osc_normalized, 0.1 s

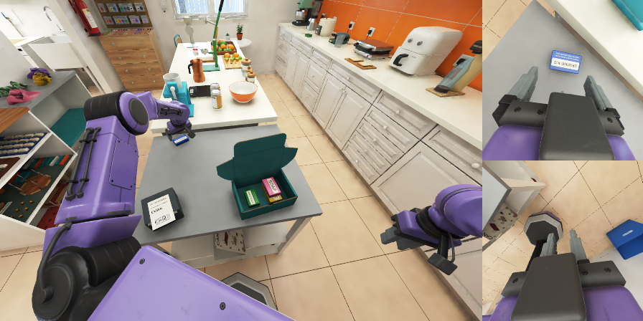R 400 -320 1009, 1 -1 -100, 0 -100 1, 29. L 621 584 946, 22 44 -87, 89 -46 -1, 94. Base. Head 22 49. Camera 123 29 1497, 61 25 -75, 37 -93 0

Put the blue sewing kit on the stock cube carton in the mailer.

[0.000, 0.000, 0.000, 0.000, 0.000, 0.000, 0.39, 0.001, 0.003, -0.005, 0.000, 0.000, 0.000, -0.99, 0.000, 0.000, 0.000, 0.000, 0.000]
